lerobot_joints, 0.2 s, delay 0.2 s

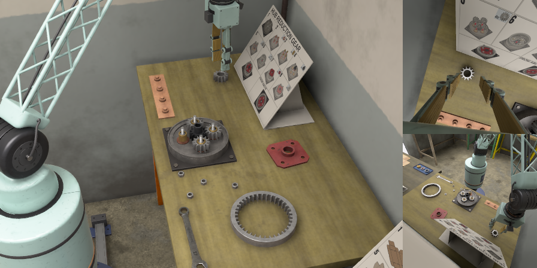R joints 52 43 87 -1 51 26, 552 -685 897, -2 1 -100, -98 -20 2, 65. Torso joints 29. Camera -1043 -289 1938, 74 -15 -65, -21 -98 -1
{"j1.pos": 52.5, "j2.pos": 43.1, "j3.pos": 86.7, "j4.pos": -0.6, "j5.pos": 51.3, "j6.pos": 26.2, "grip.pos": 37, "t1.pos": 29.5}

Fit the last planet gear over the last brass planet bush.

{"j1.pos": 52.2, "j2.pos": 45.1, "j3.pos": 86.9, "j4.pos": -0.2, "j5.pos": 48.1, "j6.pos": 25.8, "grip.pos": 37, "t1.pos": 29.5}
